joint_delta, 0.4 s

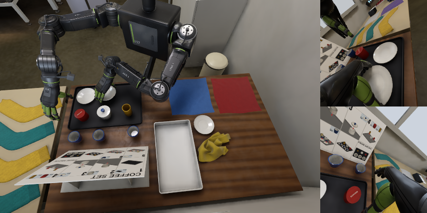R joints 94 44 -87 91 -112 67 -137, 598 -197 152, 1 0 -100, 99 14 1, 96, tips 15 -15 121, 21 109 122, 4 109 124, -13 110 120, -28 108 100. L joints 72 1 -87 106 35 -91 80, 396 -134 35, 2 -1 -100, -94 34 -2, 96, tips 16 18 119, 22 -107 123, 4 -101 125, -13 -98 122, -28 -106 101. Torso joints 320. Base. Camera 690 359 802, -41 -18 -90, -42 91 1

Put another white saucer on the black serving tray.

R499500500500499499500500t500500500i500500500m500500500r500500500l500500500 L502501485498498511510496t497491502i499509502m500508501r500502501l500500500 B500500500
